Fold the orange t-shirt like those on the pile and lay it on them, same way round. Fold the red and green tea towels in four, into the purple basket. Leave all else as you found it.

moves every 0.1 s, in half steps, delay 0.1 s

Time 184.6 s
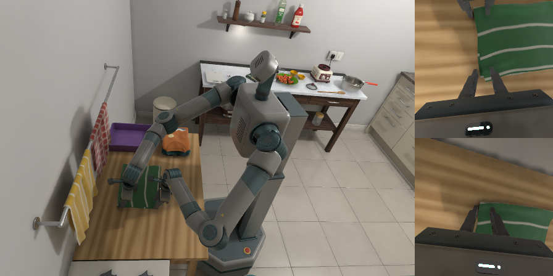C541 R430806459474596509488488599036e478724531 L472807462471595508488488599036e539741386

hold
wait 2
R500506502 L502504502
R500512502500500498500 L500508502
R500520502 L500512500
R500518502 L500510500
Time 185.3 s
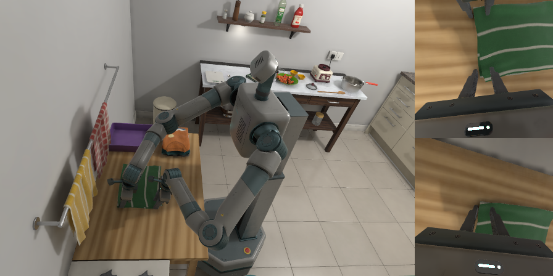C541 R430807459474596509488488599036e478724531 L472808462471595508488488599036e539741387

R500514502500498500500
L502502502
hold
hold
hold
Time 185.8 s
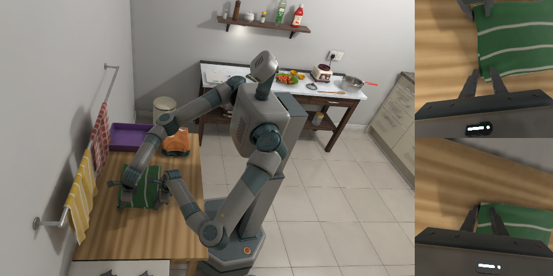C541 R430810459475596509487488598036e480725530 L472810462471595508488488599036e539742387

R500498504 L500500502
R500500504 L500502502
R500502504 L500504504
R500504504 L500504504
R500504504 L500504502
R500504504 L500504502
R502504502 L500504502
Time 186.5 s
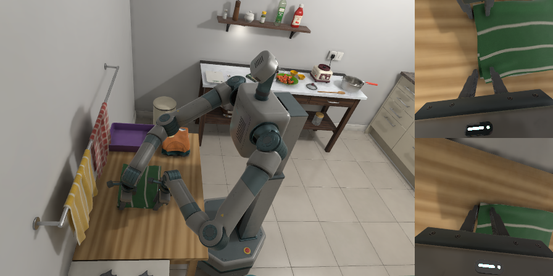C541 R429811460475596509488487598036e480726530 L472811462471595508488488599036e539742387

R502504502
R500504502 L498504502
hold
hold
hold
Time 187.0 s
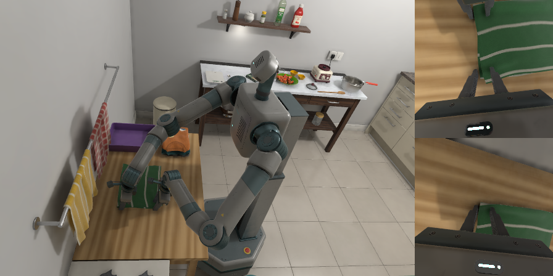C541 R429811460475596509488488598036e480726529 L472811462471595508488488599036e539743387

R500504502500500500497 L500504502500500502497
hold
hold
R500504504500500500497 L500504504502500500497
hold
